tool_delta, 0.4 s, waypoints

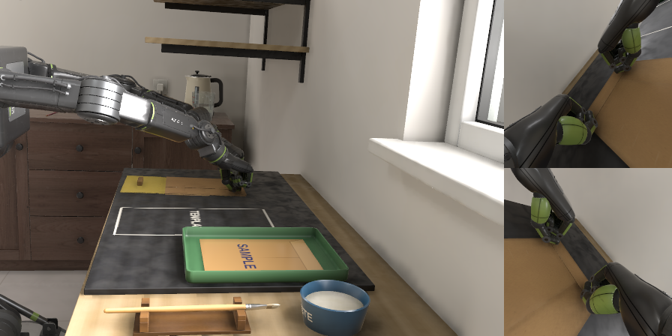R -16 404 1419, 13 99 8, 82 -15 55, 0, tips 27 61 104, 21 42 63, 5 40 64, -10 38 59, -22 37 55. L -37 407 1578, 14 99 -4, -92 14 35, 0, tips 33 -63 102, 21 -42 63, 5 -40 64, -10 -38 59, -22 -37 55. Base. Camera 413, 1 22 97, 100 -6 0

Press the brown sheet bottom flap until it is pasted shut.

R530508521503499499500t508492508i500500500m500500501r500500501l501500500 L496507518497499500500t499513511i500500500m500500500r500500500l501501500 B500500500
